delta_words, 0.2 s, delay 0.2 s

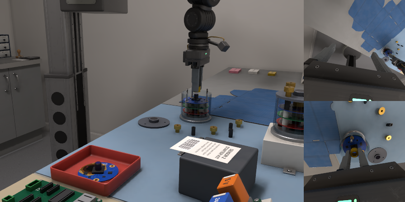R 145 203 934, 0 100 0, -42 0 -91, 23. L 355 -118 1329, 0 100 0, -18 0 -98, 110. Base. Camera 1130, 0 26 97, 100 -1 0

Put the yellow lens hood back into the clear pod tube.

R down 11 away 1 close 3 B500500500
